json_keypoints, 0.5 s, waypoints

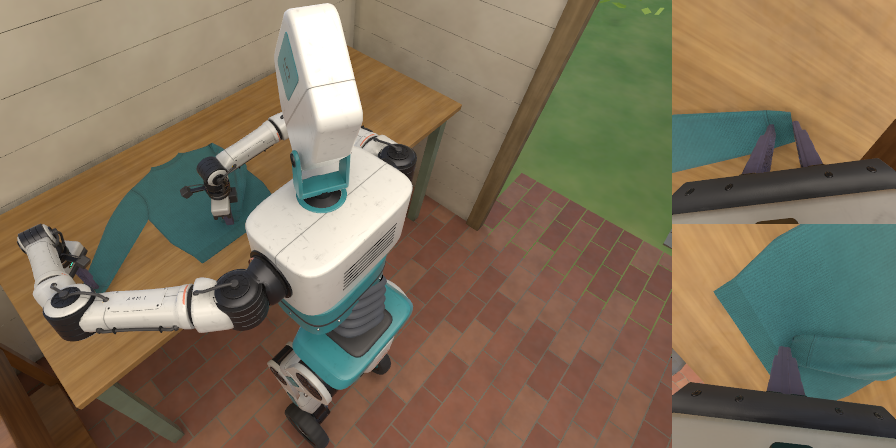R 458 18 37, 11 -8 -99, 78 -61 14, 0. L 560 443 15, 0 0 -100, -61 79 0, 33. Base. Camera -301 388 1053, 39 -46 -79, -74 -67 2
{"right": {"points": [444.5, 28.0, 155.8, 450.4, 24.3, 35.6, 466.0, 12.0, 38.4]}, "left": {"points": [559.6, 442.6, 134.7, 543.4, 463.7, 14.8, 575.6, 421.9, 14.7]}, "base": [0.0, 0.0, 0.000]}

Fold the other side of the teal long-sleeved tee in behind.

{"right": {"points": [444.5, 27.9, 155.7, 450.4, 24.3, 35.5, 466.0, 12.0, 38.3]}, "left": {"points": [561.8, 439.5, 131.6, 548.7, 456.6, 11.7, 574.8, 422.7, 11.6]}}
